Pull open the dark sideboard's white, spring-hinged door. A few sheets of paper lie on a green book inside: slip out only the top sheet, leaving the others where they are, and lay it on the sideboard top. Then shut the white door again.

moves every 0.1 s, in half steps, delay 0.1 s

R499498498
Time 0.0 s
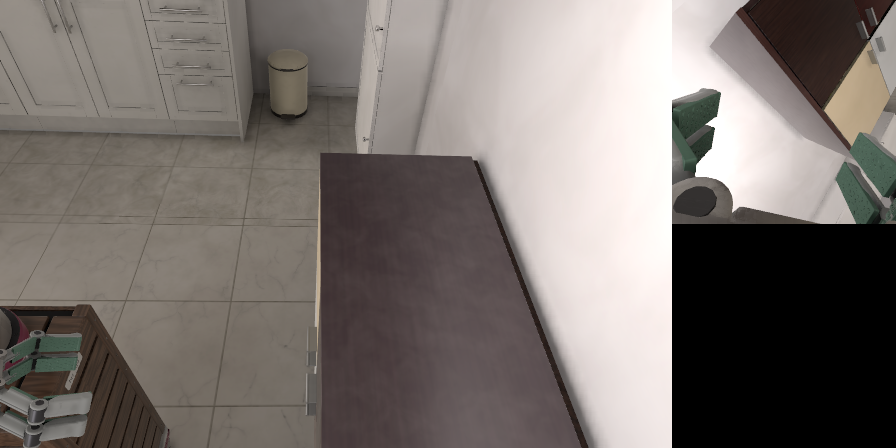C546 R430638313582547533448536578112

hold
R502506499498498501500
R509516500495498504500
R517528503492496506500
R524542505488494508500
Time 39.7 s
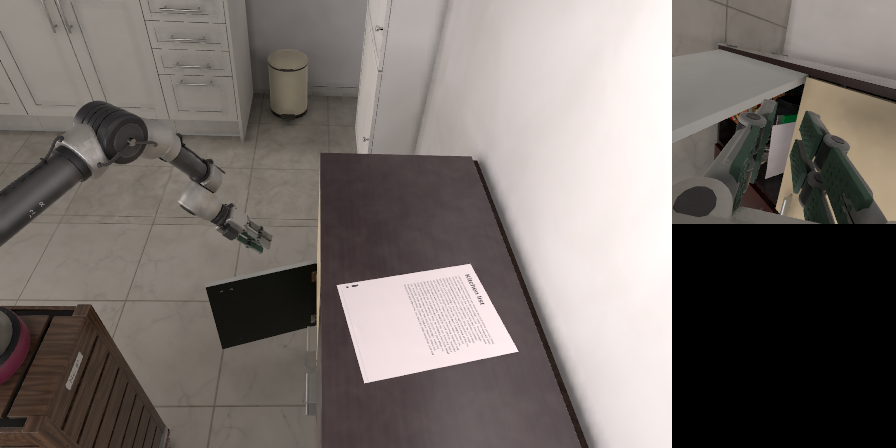C546 R455772484571570495569428492026

R481596541499506503500
R484598529499506503500
R487596519500506500500
R491584509500506500500
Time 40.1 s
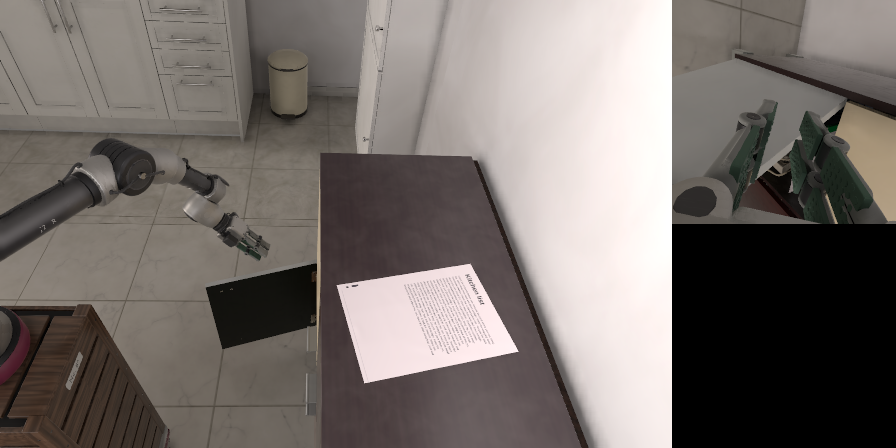C546 R451796491570570489569429488026

R494564501501504502500
R499532498501502502500
hold
hold
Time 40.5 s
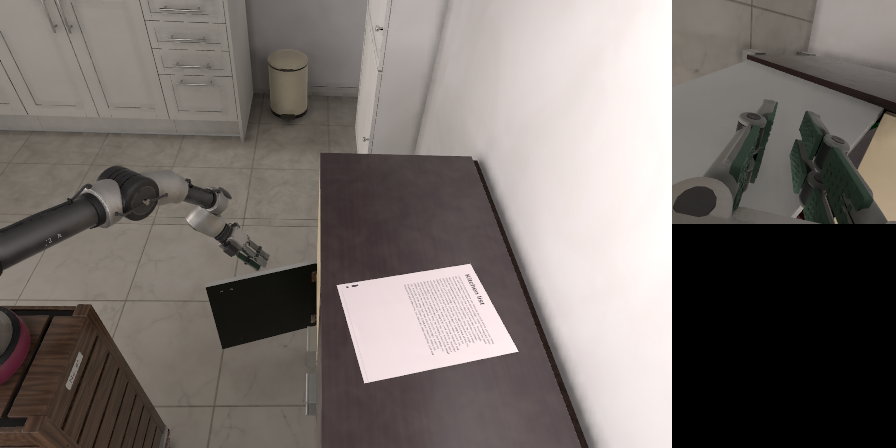C546 R451803491569571487570430487026

hold
R499496498
hold
R499496492
R499494478
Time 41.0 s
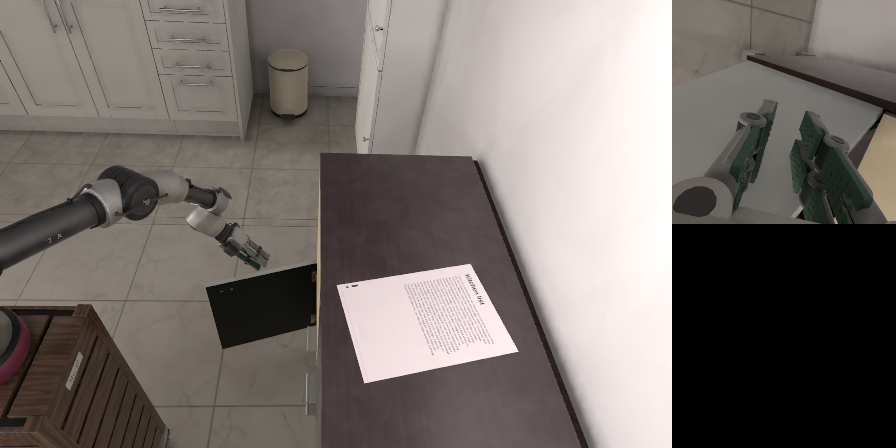C546 R451803491569571488570430487026

R501494462
R504494446501500497500
R509496428
R517496416500502500500
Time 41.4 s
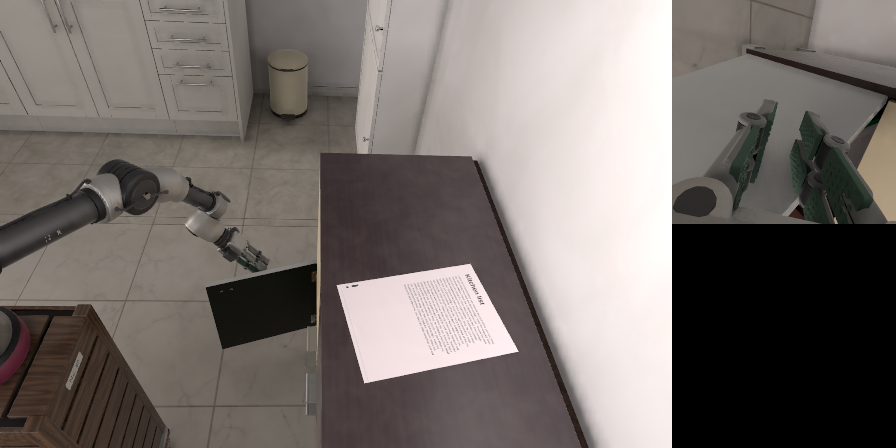C546 R452802482570570488569429487025

R529498404
R540496403500504500500
R552496406
R562496413499504498500
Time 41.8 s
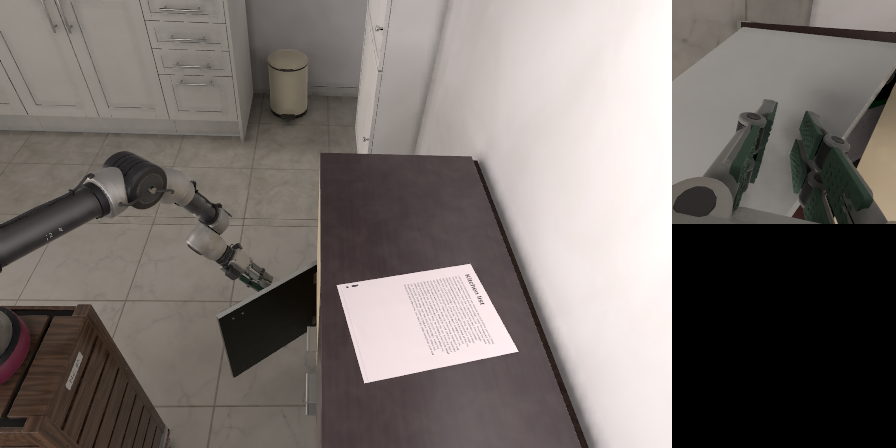C546 R459802463569571487569429486026

R572496422
R577494433499504498500
R574494445500504500503
R566494457500502500503
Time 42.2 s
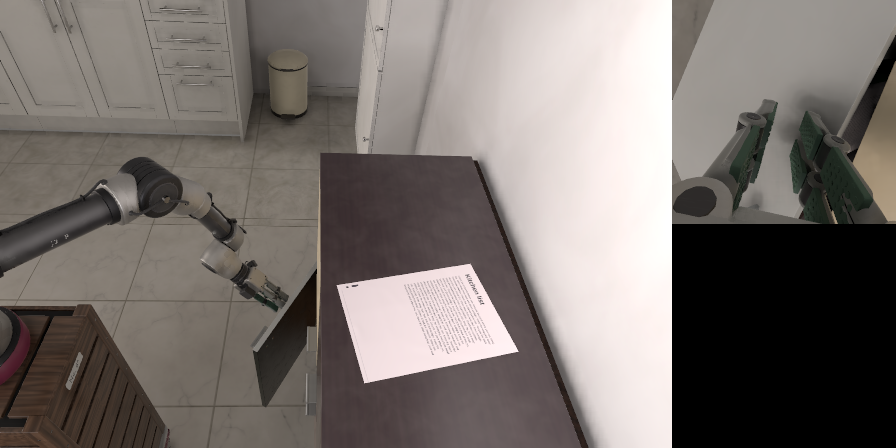C546 R474802447569571485569429485026

R546490471499502498516
R520482482
R491472495500500500540
R468464501500500500536
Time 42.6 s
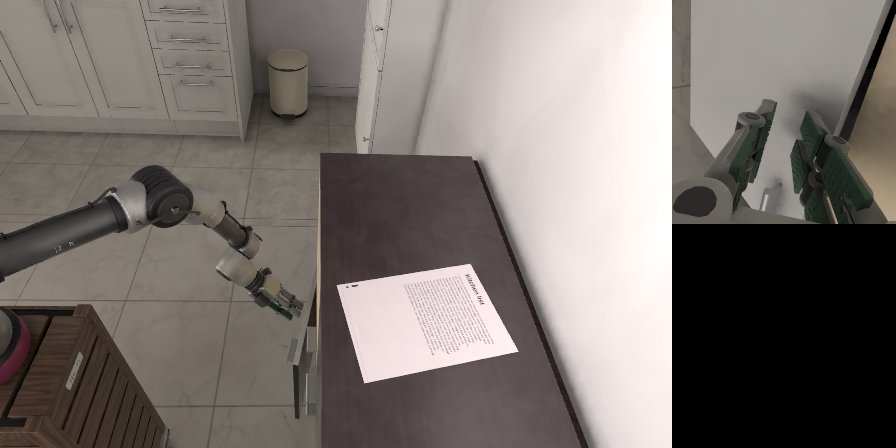C546 R482800442569570485569429484044

R450462505500500500540
R444460507
R449464508500500500531
R459470505
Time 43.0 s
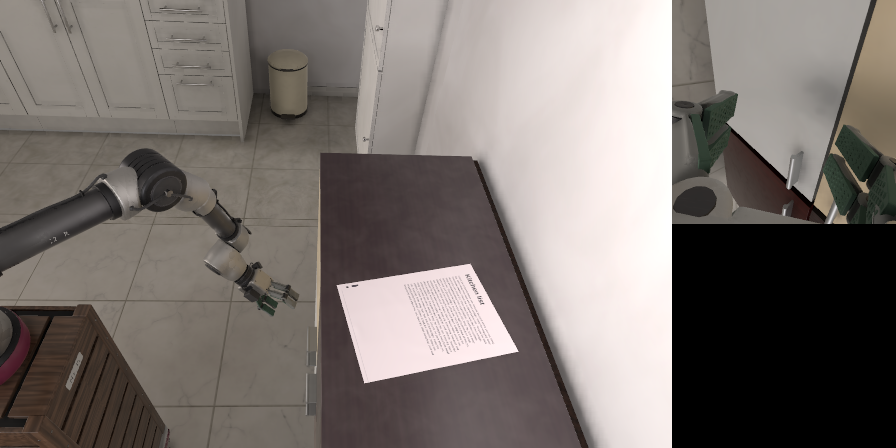C546 R472793443569571485569429484100

R473480503
R487488501
hold
hold
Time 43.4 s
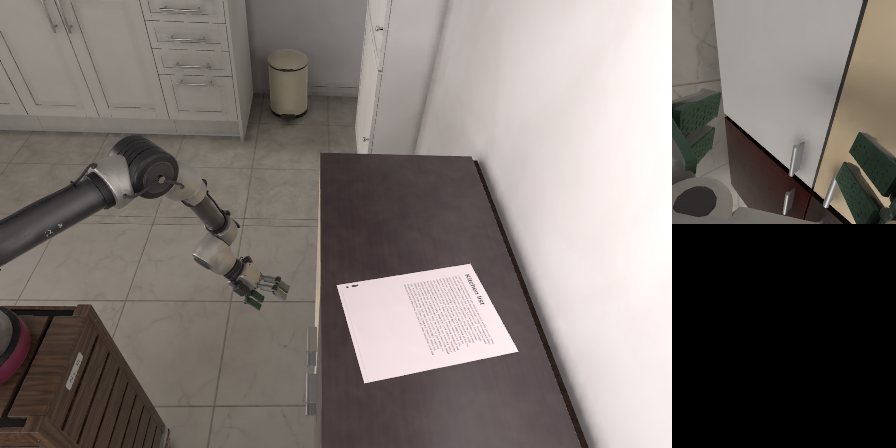C546 R467790444569571485569429484112

R499498498
hold
hold
hold
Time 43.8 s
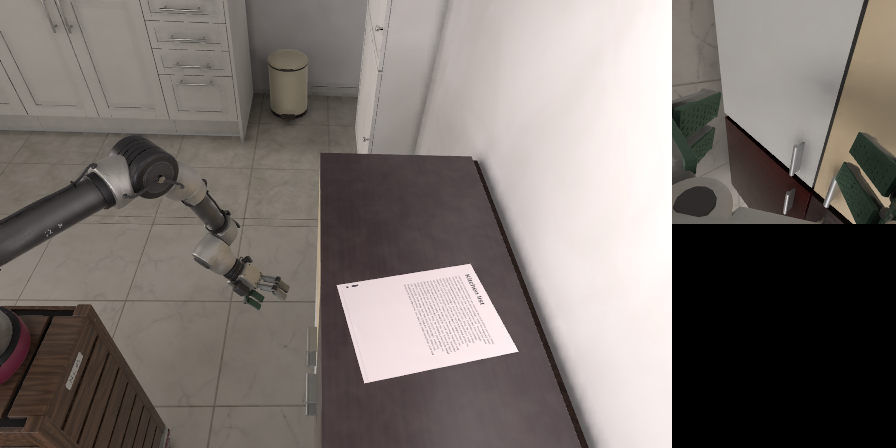C546 R467790444569571485569429484112

hold
hold
hold
hold
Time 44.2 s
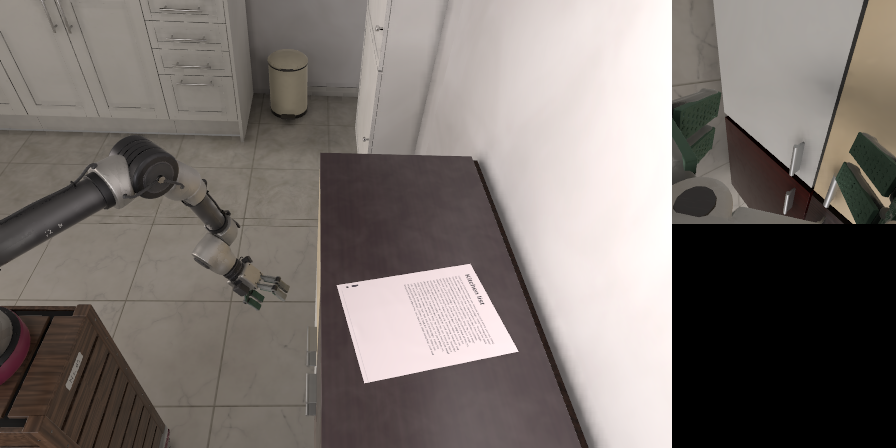C546 R467790444569571485569429484112

hold
hold
hold
hold
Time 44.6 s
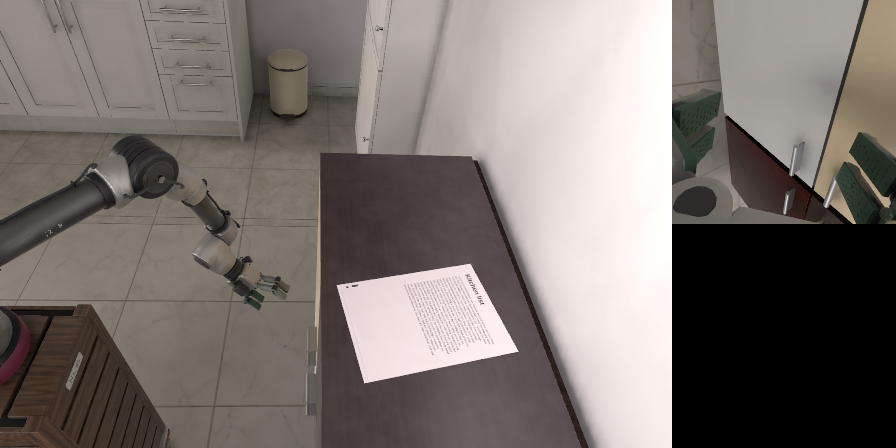C546 R467790444569571485569429484112

done
